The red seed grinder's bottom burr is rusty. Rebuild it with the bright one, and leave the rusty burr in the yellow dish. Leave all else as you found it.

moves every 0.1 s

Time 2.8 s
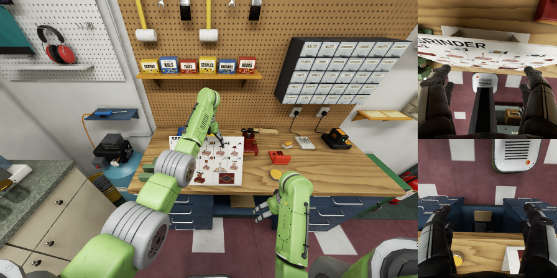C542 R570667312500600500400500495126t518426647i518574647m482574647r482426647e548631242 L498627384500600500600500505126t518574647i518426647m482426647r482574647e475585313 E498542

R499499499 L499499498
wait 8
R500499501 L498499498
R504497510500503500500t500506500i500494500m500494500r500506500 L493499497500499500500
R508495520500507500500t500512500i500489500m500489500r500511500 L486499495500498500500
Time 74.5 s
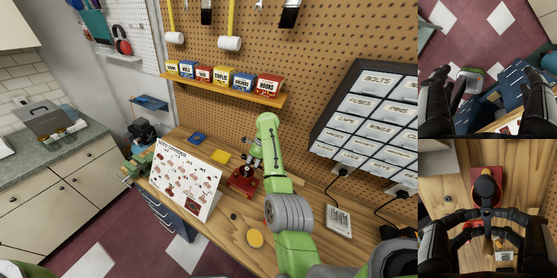C542 R557639362500600500558500581017t518483630i518516631m482512630r482488631e552598288 L332635257500600500480500598126t518574647i518426647m482426647r482574647e404597245 E498542

R539498495500489500500
R544510493500485500500
R543520493500483500500e515508495
R538527494500482500500
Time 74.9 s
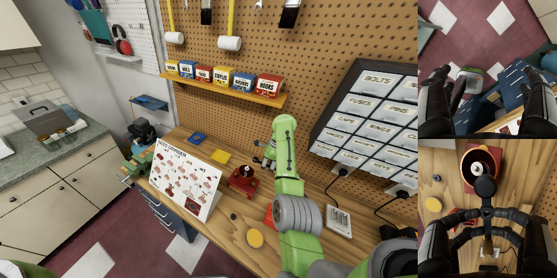C542 R573643360500600500541500591017t518483630i518516631m482512630r482488630e558601287 L332635257500600500480500598126t518574647i518426647m482426647r482574647e404597245 E498542

R532530494500481500500
R526534495500481500500
R522536496501482499500
R517539497501482499500
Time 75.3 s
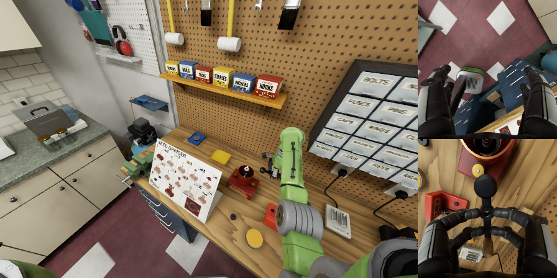C542 R585657358500600499515501599017t518483630i518516631m482512630r482488630e563610286 L332636257500600500480500598126t518574647i518426647m482426647r482574647e404598245 E498542

R514541497501481500500
R512544497500481500500
R510548498501482500500
R506550498501483499500
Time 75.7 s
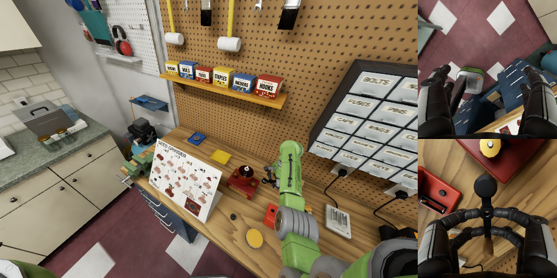C542 R590676358500600499488501599017t518483630i518516631m482512630r482488630e564620286 L332635257500600500480500598126t518574647i518426647m482426647r482574647e404598245 E498542

R504550498501486499500
R502540499501490499500
R501528499501495500500
R500514500501498500500
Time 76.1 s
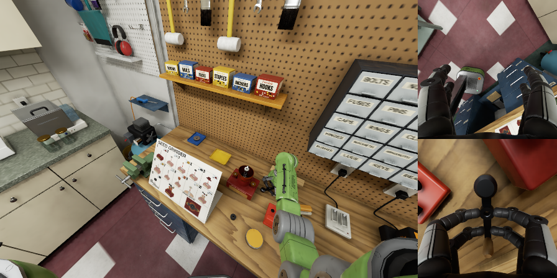C542 R591693357500600499473501596017t518483630i518516631m482512630r482488630e565626285 L332635257500600500480500598126t518574647i518426647m482426647r482574647e404598245 E498542

R500506499
hold
hold
hold
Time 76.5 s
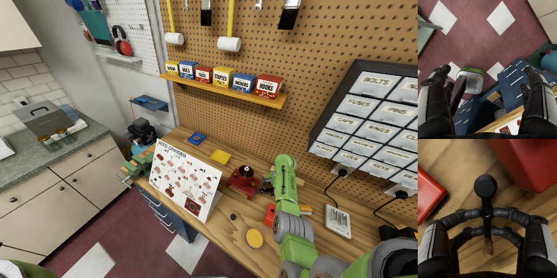C542 R591695358500600499473501596017t518483630i518516631m482512630r482488630e565627285 L332636257500600500480500598126t518574647i518426647m482426647r482574647e404598245 E498542

hold
hold
R500500499501500495500
R500501500503500491500
R499503499503500492500
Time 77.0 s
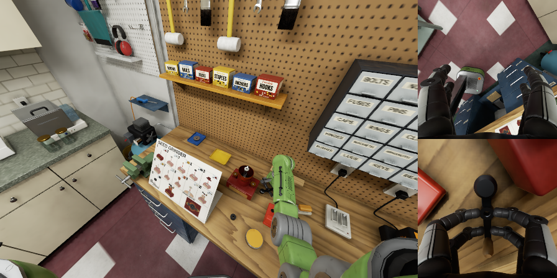C542 R591695357505600500473501596017t518483630i518516631m482512630r482488630e563628283 L332635257500600500480500598126t518574647i518426647m482426647r482574647e404598245 E498542

R500504499502500494500
R501505499
R501505500t500507496i500487493r500512494
R500504500
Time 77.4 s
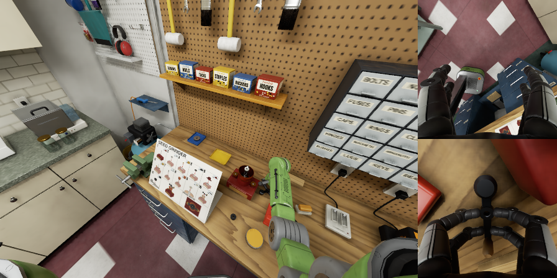C542 R591698358512599503473501596017t518483630i518516631m482512630r482488631e561630283 L332636257500600500480500598126t518574647i518426647m482426647r482574647e404598245 E498542

hold
hold
R501500498
Rt500506497i500490495m500491496r500509496
Rt500502499i500496499m500497499r500503499
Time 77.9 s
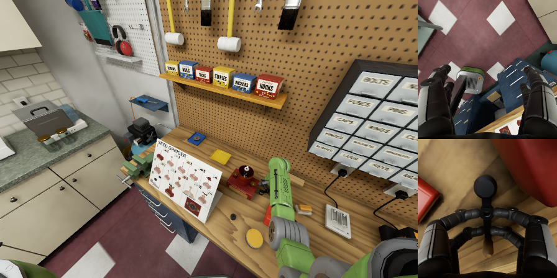C542 R591698358512599503473501596018t518483630i518517630m482512631r482488631e561630282 L332636257500600500480500598126t518574647i518426647m482426647r482574647e404598245 E498542

Rt500499500i500501500m500501500r500499500
Rt500499500
Rt500498500i500502500m500502500r500497500
Rt500498500i500502500m500503500r500497500
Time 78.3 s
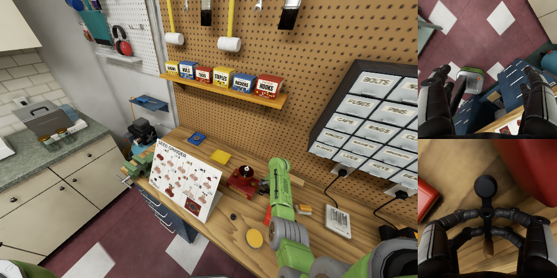C542 R591698358512599503473501596022t518481630i518519631m482514631r482486631e561630282 L332636257500600500480500598126t518574647i518426647m482426647r482574647e404598245 E498542

Rt500494500i500505500m500509500r500492500
Rt500492501i500510500m500512500r500488500
Rt500495500i500511499r500490500
Ri500509499
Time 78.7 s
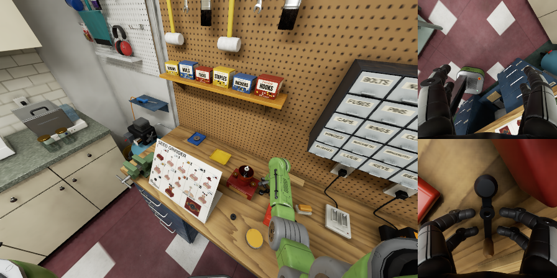C542 R591698358512599503473501596038t518474631i518528630m482525631r482475631e561630282 L332636257500600500480500598126t518574647i518426647m482426647r482574647e404598245 E498542

Ri500503500
Ri500497500
hold
hold
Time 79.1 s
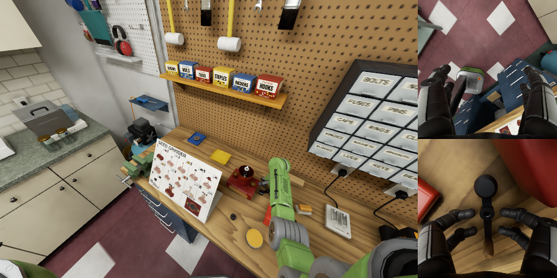C542 R591698358512599503473501596038t518474630i518527630m482526631r482474631e561630282 L332636257500600500480500598126t518574647i518426647m482426647r482574647e404598245 E498542

R499489499t501501501m500499500r500501500
R498476499t501501500i500498500m500497499r500503499
R495464499500503500500t500504498i500494498m500493497r500507497
R492457498499507501500t500501499i500499500m500498499r500502499
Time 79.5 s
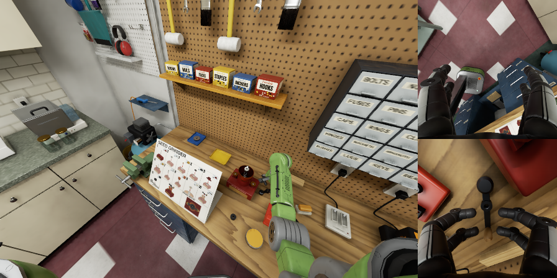C542 R589687358512599503475500597031t518476629i518524629m482522629r482478629e561628282 L332636257500600500480500598126t518574647i518426647m482426647r482574647e404598245 E498542

R486451500499514502500t500500501i500500501m500502501r500498501
R480448502499521502500
R474449503500527503500t500499501
R470451504500530503500
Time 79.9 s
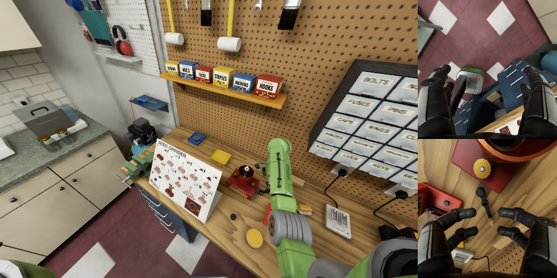C542 R580666359509600500507499600034t519475631i518525631m482525630r482475631e559619284 L332636257500600500480500598126t518574647i518426647m482426647r482574647e404598245 E498542

R465454505500531504500
R462457505500531504500
R460461506500529503500
R460467506500525503500
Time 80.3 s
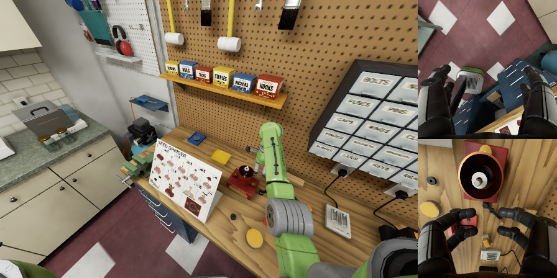C542 R563649361505600498547499588034t518475631i518525631m482525631r482475631e554605287 L332636257500600500480500598126t518574647i518426647m482426647r482574647e404598245 E498542

R466479504500517502500
R475493503500510502500
R487506501500506501500
R495511500e498510500 Le500499500
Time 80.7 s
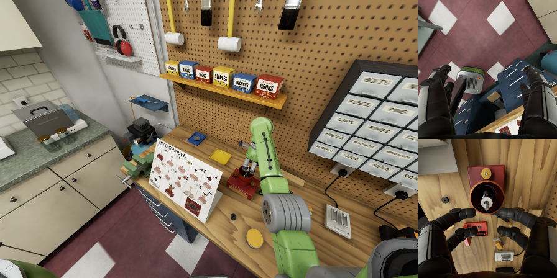C542 R554648362503600497559500581034t518475631i518525631m482525631r482475631e551599288 L332636257500600500480500598126t518574647i518426647m482426647r482574647e404598245 E498542

R500510499501501501500
R501505499
R501501499
R501500498500500500500
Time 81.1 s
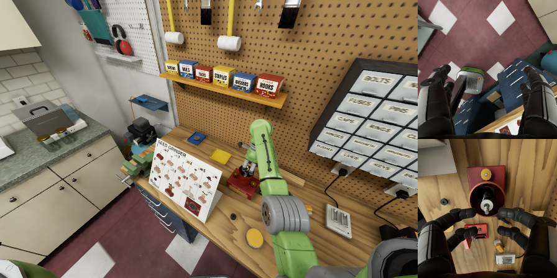C542 R554649362503600498560500580034t518475631i518525631m482525631r482475631e551601288 L332635257500600500480500598126t518574647i518426647m482426647r482574647e404597245 E498542

hold
hold
hold
R501506499
R501513499500501500500
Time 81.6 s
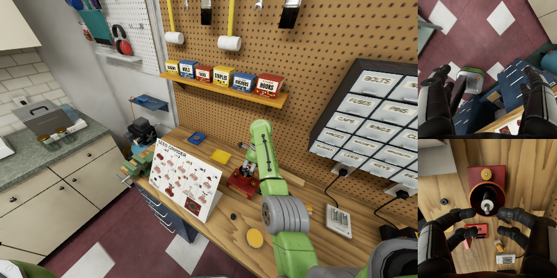C542 R554650362503600498560500580034t518475631i518525631m482525631r482475631e551602288 L332635257500600500480500598126t518574647i518426647m482426647r482574647e404597245 E498542

R501515498
R501512498
R501507499
hold
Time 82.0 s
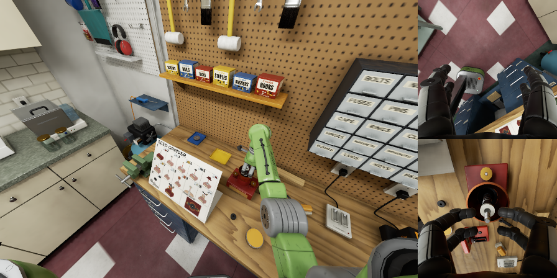C542 R554655362503600498560500580034t518475631i518525631m482525631r482475631e551605287 L332635257500600500480500598126t518574647i518426647m482426647r482574647e404597245 E498542

hold
Rt500504500i500497500m500497500r500503500
Rt500506500i500495500m500495500r500505500
Ri500495500m500495500r500505500
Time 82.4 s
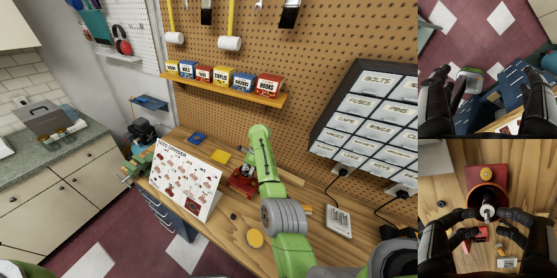C542 R554655362503600498560500580026t518479631i518522631m482522631r482478631e551605287 L332635257500600500480500598126t518574647i518426647m482426647r482574647e404597245 E498542

Rt500503500i500495500m500495500r500505500
Rt500502500i500495500m500495500r500505500
Rt500502500i500495500m500495500r500505500
Rt500500499i500499500m500495500r500505500
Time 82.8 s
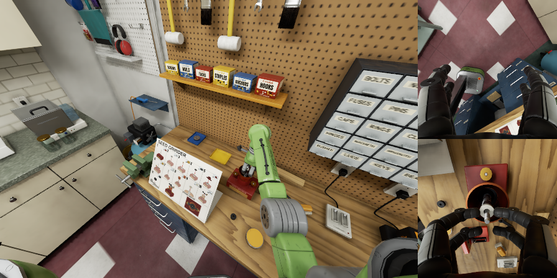C542 R554655362503600498560500580020t518481631i518518631m482517631r482483631e551605287 L332635257500600500480500598126t518574647i518426647m482426647r482574647e404597245 E498542

Rt500498500m500495500r500505500
Rm500495500r500505500
Rm500495500r500505500
Rm500495500r500505500
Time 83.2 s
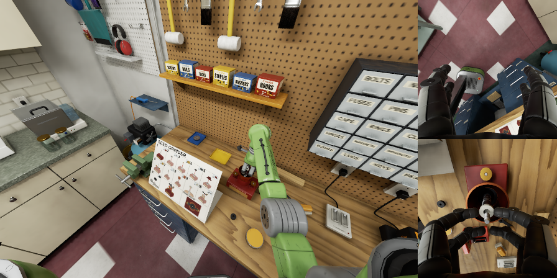C542 R554655362503600498560500580022t518480631i518518631m482510631r482490631e551605287 L332635257500600500480500598126t518574647i518426647m482426647r482574647e404597245 E498542

Rm500495500r500505500
Rm500495500r500505500
Rt500504499i500497499m500499499r500501499
Rt500506498i500494497m500497497r500504497
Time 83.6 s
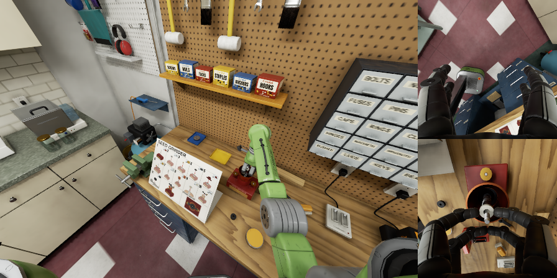C542 R554655362503600498560500580021t518480631i518518631m482507631r482493631e551605287 L332635257500600500480500598126t518574647i518426647m482426647r482574647e404597245 E498542

Rt500508497i500491496m500494495r500506495
Rt500506497i500491496
Rt500507497i500490496m500492496r500507496
hold
hold
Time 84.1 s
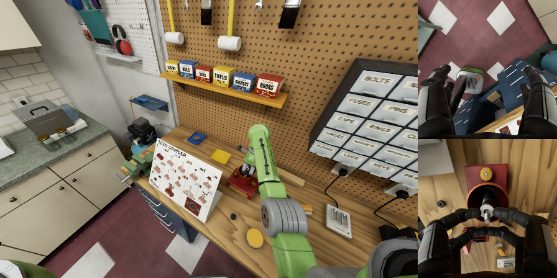C542 R554655362503600498560500580017t518483630i518516630m482506629r482494629e551605287 L332635257500600500480500598126t518574647i518426647m482426647r482574647e404597245 E498542

R501491499
R501481499
R501473499500499500500
R501472499500496500500
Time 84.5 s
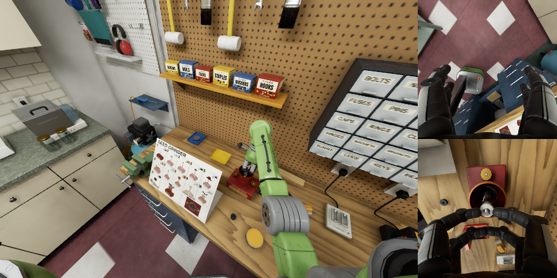C542 R554650362503600498560500580017t518483631i518516631m482506629r482494629e550601288 L332635257500600500480500598126t518574647i518426647m482426647r482574647e404597245 E498542

R500475502500487500500
R499480506500478500500
R496486514500473500500
R492492520500472500500
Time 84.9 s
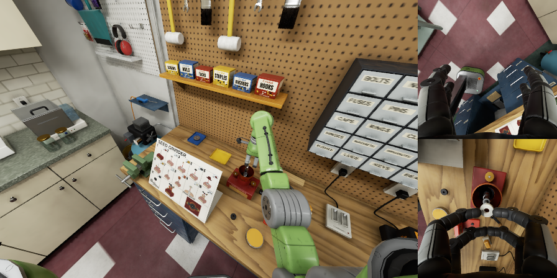C542 R553641364503600499541500591017t518483631i518516631m482506629r482494629e550596292 L332635257500600500480500598126t518574647i518426647m482426647r482574647e404597246 E498542

R489497522500474500500
R487501520500477500500
R487503509500481500500e494507511 Le500499500
R487503496501484501500
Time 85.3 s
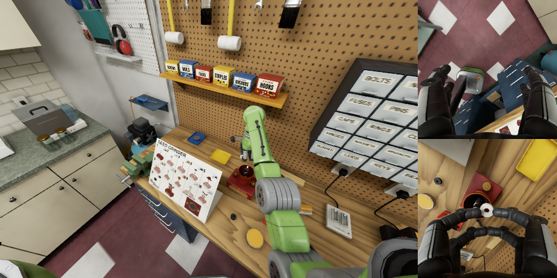C542 R547640373504600499503501600017t518483631i518516631m482506629r482494629e548596298 L332634257500600500480500598126t518574647i518426647m482426647r482574647e404596245 E498542

R489503481501482501500
R491504470501477500500e496510473
R493510462500474500500e497514464
R495516458499472500500e499521462 Le500499501
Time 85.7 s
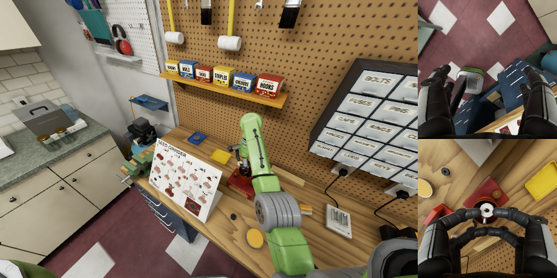C542 R543643363504600502472499596017t518483631i518516631m482506629r482494629e546602288 L332635257500600500480500598126t518574647i518426647m482426647r482574647e405596245 E498542

R496523458499473500500
R498528462499474500500
R499534467499477500500
R500539471499479500500
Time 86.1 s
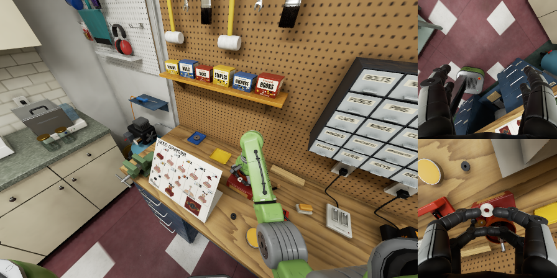C542 R541653348503600503439499579017t518483631i518516631m482506629r482494629e547613273 L332634257500600500480500598126t518574647i518426647m482426647r482574647e405595246 E498542

R501542476499481500500
R501544480499483500500
R501545485499485501500
R501546488499487501500
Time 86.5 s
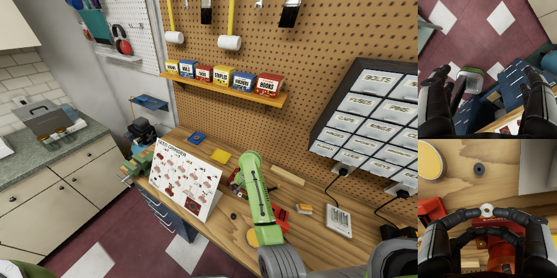C542 R541671339502600503421500561017t518483631i518516631m482506629r482494629e548625263 L332634257500600500480500598126t518574647i518426647m482426647r482574647e405595246 E498542

R501547492500489500500
R501546495500491500500
R501539497501494500500
R501531498501497500500
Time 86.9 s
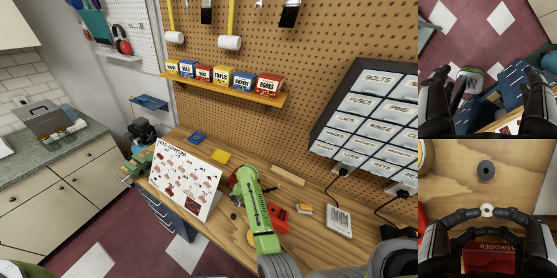C542 R541690337502600502413501550017t518483631i518516631m482506629r482494629e548633259 L332634257500600500480500598126t518574647i518426647m482426647r482574647e405595246 E498542

R501521499
R501513499
R501507499
hold
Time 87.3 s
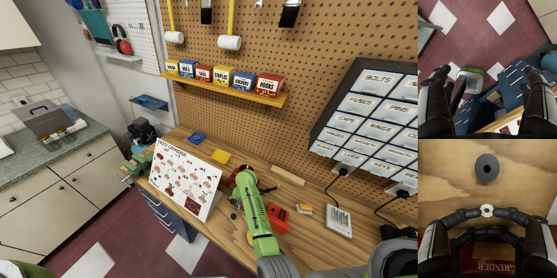C542 R541696337502600502413500549017t518484631i518516631m482506629r482494629e548635259 L332634257500600500480500598126t518574647i518426647m482426647r482574647e405595246 E498542

hold
hold
Rt500505498i500493497m500495497r500506497
Rt500502499i500497499m500498499r500502499
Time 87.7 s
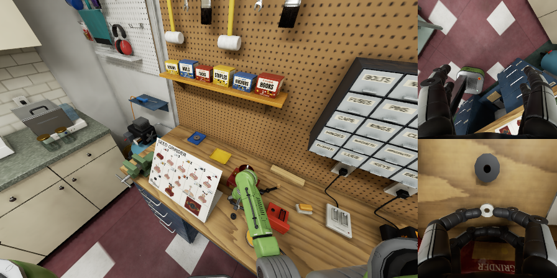C542 R541696337502600503413500549017t518484630i518516631m482506629r482494629e548635259 L332634257500600500480500598126t518574647i518426647m482426647r482574647e405595246 E498542

Rt500499500i500501500m500501500r500499500
Rt500498500
Rt500497500i500503500m500502500r500498500
Rt500497500i500503500m500502499r500498499
